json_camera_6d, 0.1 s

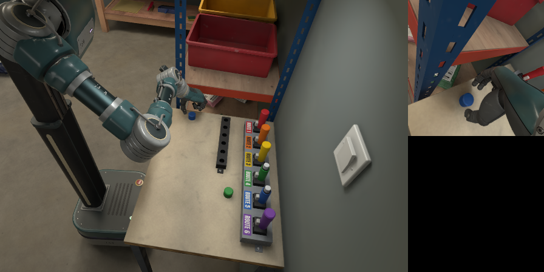R -49 -113 1073, -7 65 76, 88 -32 36, 52, tips 15 13 124, 24 80 126, 6 80 125, -10 40 66, -21 39 59. Base. Camera 786, 7 -66 -75
{"arm": {"position": [-0.049, -0.113, 1.073], "rotation": [-0.477, -0.690, 0.545, 0.876, -0.321, 0.361], "gripper": 0.052, "thumb": [0.015, 0.013, 0.124], "index": [0.024, 0.080, 0.126], "middle": [0.006, 0.080, 0.125], "ring": [-0.010, 0.040, 0.066], "little": [-0.021, 0.039, 0.059]}, "base": [0.000, 0.000, 0.000]}

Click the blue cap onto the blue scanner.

{"arm": {"position": [-0.050, -0.114, 1.072], "rotation": [-0.479, -0.685, 0.549, 0.875, -0.320, 0.364], "gripper": 0.052, "thumb": [0.015, 0.013, 0.124], "index": [0.024, 0.080, 0.125], "middle": [0.006, 0.080, 0.125], "ring": [-0.010, 0.040, 0.066], "little": [-0.021, 0.039, 0.059]}, "base": [0.000, 0.000, 0.000]}
